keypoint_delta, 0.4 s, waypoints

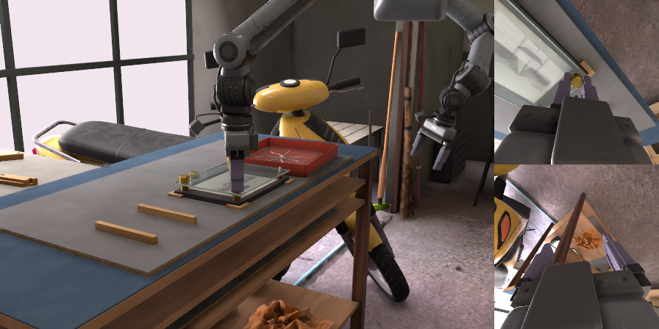R 577 428 1699, -28 95 11, 43 23 -87, 94. L -24 342 1138, 0 100 0, 7 0 -100, 24. Base. Camera 1260, 0 25 97, 100 0 0

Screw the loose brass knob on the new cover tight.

R500500500 L500500500482500530517500470 B500500500
